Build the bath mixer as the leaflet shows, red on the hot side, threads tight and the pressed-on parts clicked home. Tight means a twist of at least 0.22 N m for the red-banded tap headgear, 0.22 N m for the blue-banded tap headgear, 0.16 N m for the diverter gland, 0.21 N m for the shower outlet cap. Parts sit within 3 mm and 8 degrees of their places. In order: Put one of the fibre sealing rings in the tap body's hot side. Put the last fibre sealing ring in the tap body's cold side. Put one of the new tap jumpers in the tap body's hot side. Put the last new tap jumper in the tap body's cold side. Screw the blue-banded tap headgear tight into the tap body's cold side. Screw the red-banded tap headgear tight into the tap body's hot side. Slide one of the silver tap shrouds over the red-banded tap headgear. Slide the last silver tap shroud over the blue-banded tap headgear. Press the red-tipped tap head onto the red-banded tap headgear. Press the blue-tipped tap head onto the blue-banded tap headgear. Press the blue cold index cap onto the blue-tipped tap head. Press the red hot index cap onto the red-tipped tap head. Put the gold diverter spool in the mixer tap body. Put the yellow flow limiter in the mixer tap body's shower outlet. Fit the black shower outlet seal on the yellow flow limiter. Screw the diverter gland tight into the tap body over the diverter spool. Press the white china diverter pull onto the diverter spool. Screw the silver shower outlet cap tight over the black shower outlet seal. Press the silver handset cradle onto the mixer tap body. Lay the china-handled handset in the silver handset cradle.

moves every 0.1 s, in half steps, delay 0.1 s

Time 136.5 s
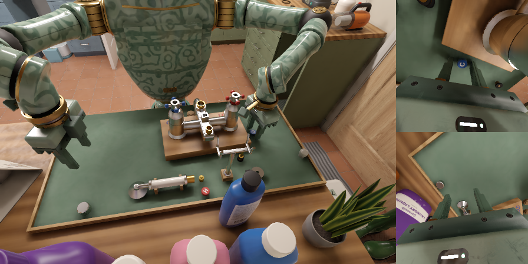C550 R435605316500600500507500600054e383563366 L555632362500600500462501592039e597563419

L500498500500500500461
hold
hold
hold
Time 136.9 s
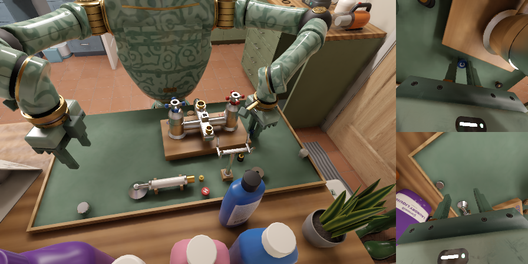C550 R435605316500600500507500600054e383563366 L555632362500600500462501592021e597563419

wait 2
L500480502
L500460502
L498434502
L496412499
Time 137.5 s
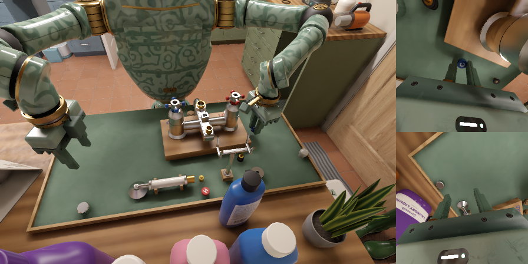C550 R435605316500600500507500600054e383563366 L555622362500600499462501592021e597560420

L494398499
L488392500
L478392499
L466400497
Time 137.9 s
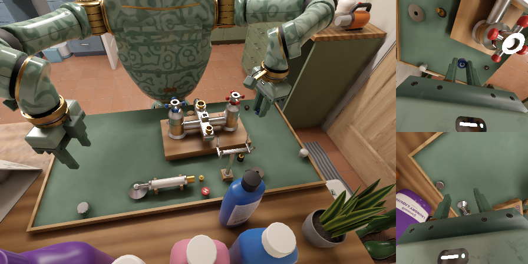C550 R435605316500600500507500600054e383563366 L551599362500600499462501592021e594549420

L446420496
L426444495
L408466494
L396480492
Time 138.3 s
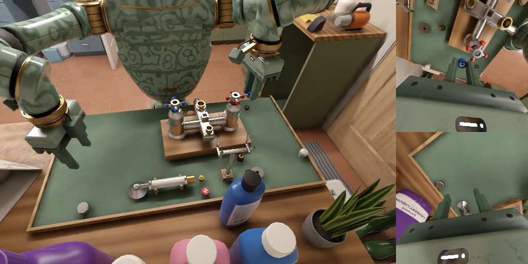C550 R435605316500600500507500600054e383563366 L537588360501600500462501592021e585541412

L390492491
L388498491
L388502493
L390502493
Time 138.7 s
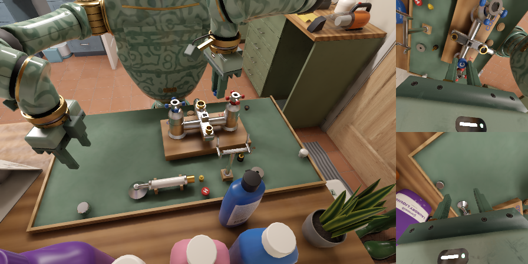C550 R435605316500600500507500600054e383563366 L510587358501600500462500592021e570539400

L394502492
L402502491
L424502494
L448502496
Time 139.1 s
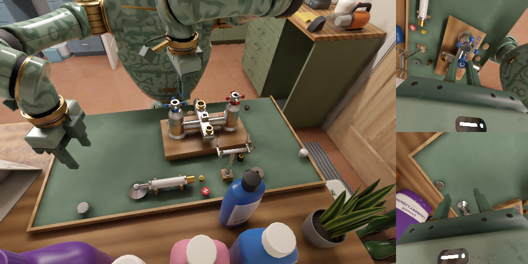C550 R435605316500600500507500600054e383563366 L493588356501600500462500593021e554539392

L476502498
L494500499
hold
hold
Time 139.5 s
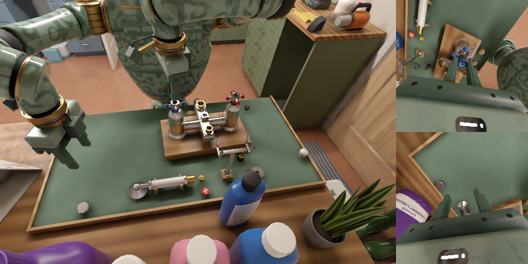C550 R435605316500600500507500600054e383563366 L490588356500600500462500592021e551539391

L500512500
L500522500
L502524500
L502520502
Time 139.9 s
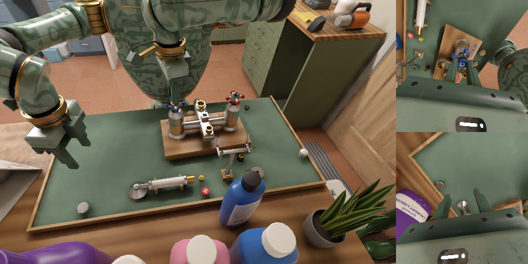C550 R435605316500600500507500600054e383563366 L490592355500600499462501592021e552541391

L500518502
L500524502
L500526502
L500524502
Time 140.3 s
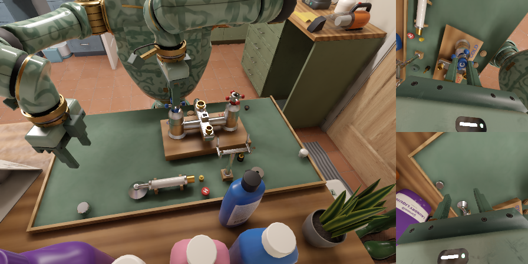C550 R435605317500600500507500600054e383563366 L490592355500600498462502592021e552542391

L500512502
L500502502
L500500500
hold
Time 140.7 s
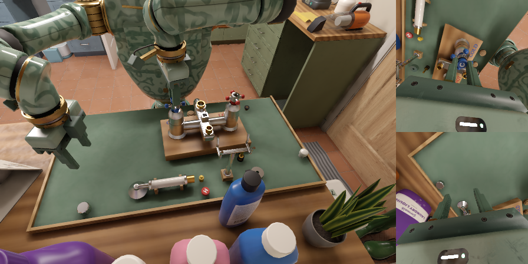C550 R435605316500600500507500600054e383563366 L490592356500600500462500592021e552541391

hold
hold
L500502498
L500504498500500500510
hold
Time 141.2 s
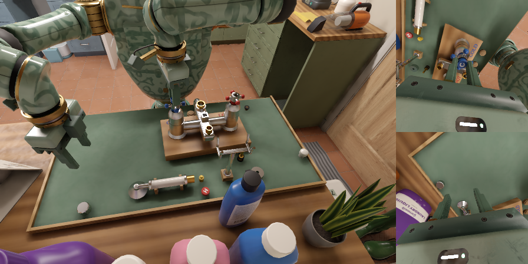C550 R435605316500600500507500600054e383563366 L490592355500600500462500592031e552542391

hold
hold
hold
hold
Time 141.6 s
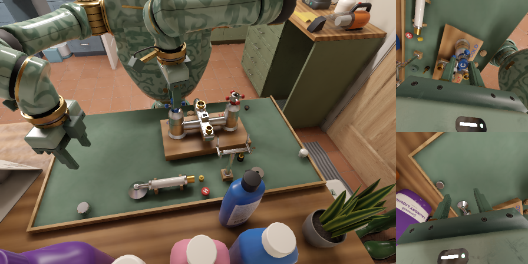C550 R435605316500600500507500600054e383563366 L490593355500600500462500592031e552542390

hold
L500498502500500500469
hold
hold
hold
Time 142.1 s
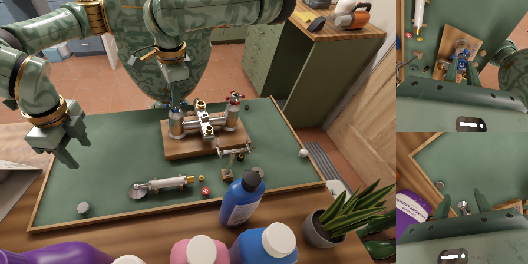C550 R435605316500600500507500600054e383563366 L490593355500600500462500592021e552542391

L500500500
L500506500
L500512500
L500518500
L500522500
hold
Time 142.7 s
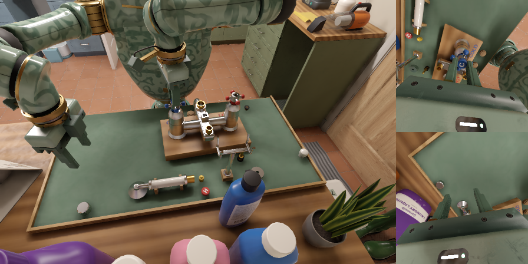C550 R435605317500600500507500600054e383563366 L490593356500600499462501592021e552542390

hold
L500514498
L500506498
L500498498
L500492498
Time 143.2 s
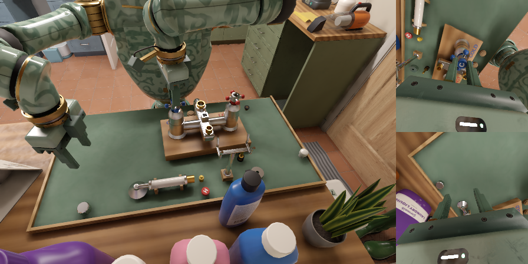C550 R435605316500600500507500600054e383563366 L490593356500600500462500592021e552542390

hold
hold
L500492500498500500511
hold
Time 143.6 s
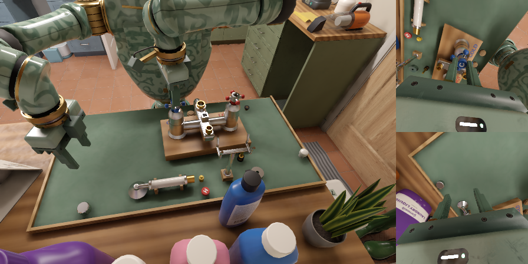C550 R435605316500600500507500600054e383563366 L490593356500600500462500592023e552542391

hold
hold
L500492500
L500480498
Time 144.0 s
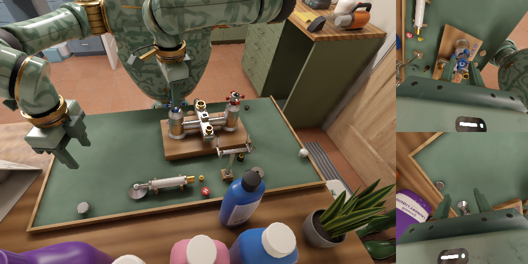C550 R435605316500600500507500600054e383563366 L490591355500600500462500592032e551541391

L498474486500506498500
L496478463501514494500
L495484441504522488500
L498490425504528484500
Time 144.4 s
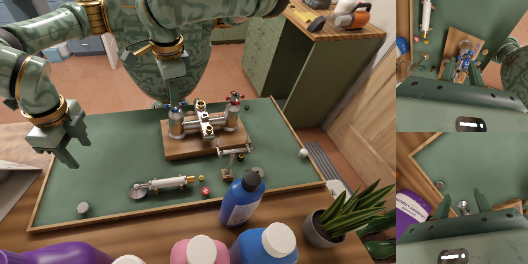C550 R435605316500600500507500600054e383563366 L489587348505600502471500596032e543537390

L506492420502532484500
L516496422500534484500
L526504423499536484500
L532520426499536484500
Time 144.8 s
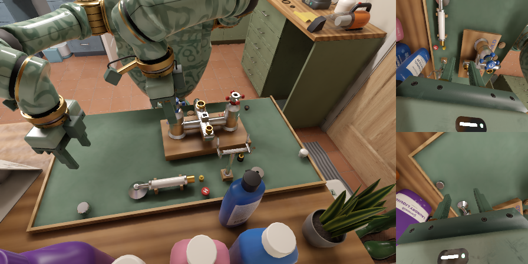C550 R435605316500600500507500600054e383563366 L494587329518598501499499600032e524539389

L538542427497534483500
L543560430495534483500
L548576437495532483500
L551586447496530485500
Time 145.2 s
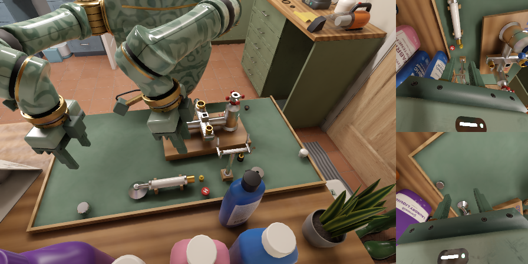C550 R435605316500600500507500600054e383563366 L503601315529595494523500597032e514553386

L551590455496526487500
L548590463496522489500
L539578472495516493500
L525558482495510495500
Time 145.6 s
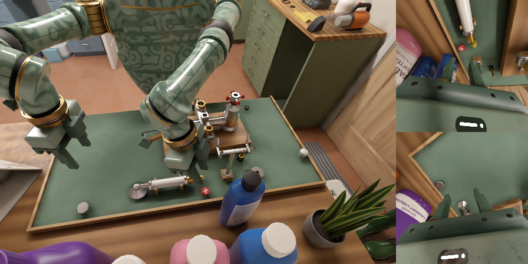C550 R435605316500600500507500600054e383563366 L512617308534593488535499593032e517563383

L514534490496506497500
L507514497
hold
hold
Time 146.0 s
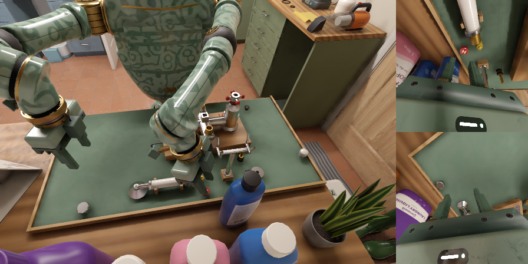C550 R435605316500600500507500600054e383563366 L514621307535593485538500593032e519565383

hold
L500512500
L502524500
L502534502
L504536503
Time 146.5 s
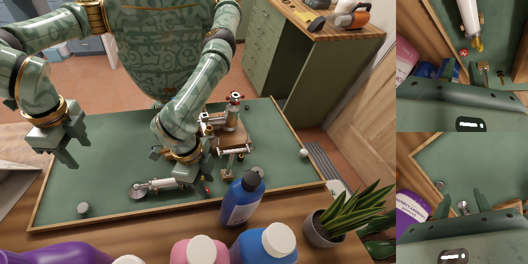C550 R435605316500600500507500600054e383563366 L514625307535593485538500593032e519568383

L502530502
L500520500
hold
L500502502
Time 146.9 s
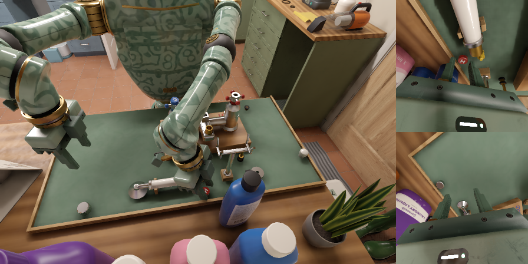C550 R435605316500600500507500600054e383563366 L514631307535593485538500593032e518571383

hold
L500500502500500500468
hold
hold
